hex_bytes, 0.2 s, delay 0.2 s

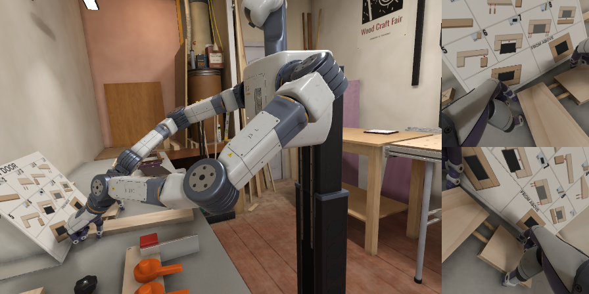R -479 371 832, -8 98 17, -98 -4 -22, 59, tips 12 -4 125, 13 94 126, 6 45 63, -10 43 56, -22 42 50. L -442 371 642, -8 94 33, 98 1 21, 18, tips 15 -24 124, 15 -70 126, 7 -43 74, -10 -40 66, -22 -39 60. Base. Camera 386, -1 18 98, 100 8 0

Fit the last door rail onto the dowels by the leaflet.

80080080080080080051C80080080080A81B7F78007F682C80080080080A7F481C800800800800800800D00800800800800800800800800800800800800800800800800800800
